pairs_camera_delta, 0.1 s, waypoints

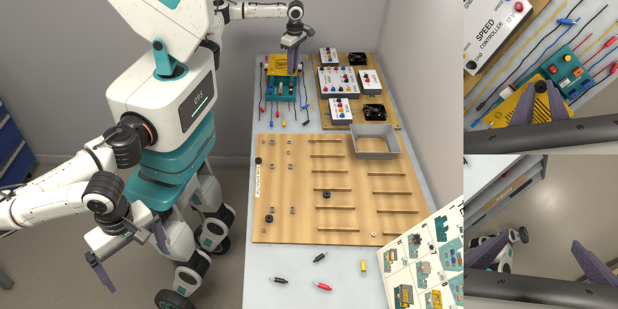R -215 253 860, 6 72 69, -74 50 -45, 128. L 264 -373 1647, 6 72 69, -65 55 -52, 23. Base. Camera 993, -6 -72 -69

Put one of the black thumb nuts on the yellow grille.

R: position x=+1 y=+0 z=+0 rotation rx=+0.1 ry=-0.3 rz=-0.2 | L: position x=+0 y=+0 z=+1 rotation rx=+3.1 ry=+34.7 rz=+33.2 grip=-6 | base forward=+0 left=+0 turn_left=+0.0
